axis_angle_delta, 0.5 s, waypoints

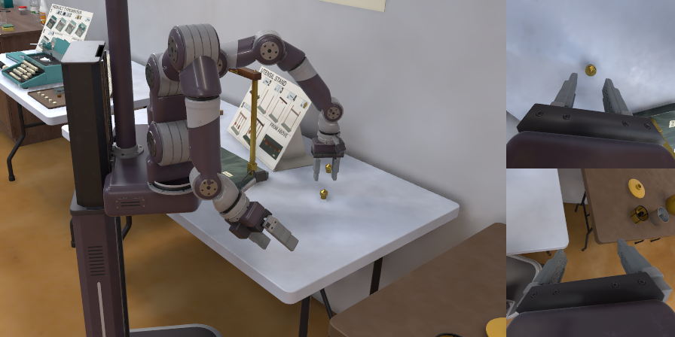R 279 -373 935, 71 -2 -71, 42 -79 44, 94. L 544 142 839, 0 0 -100, -100 6 0, 48. Base. Camera 32 -1428 1622, 16 89 -42, 99 -16 3

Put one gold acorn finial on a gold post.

right position: 0.0 0.0 0.0; rotation: 0.75 0.66 0.08 0.1
left position: 0.1 -0.4 -6.1; rotation: -0.44 0.16 -0.88 0.6
base: 0.0 0.0 0.0
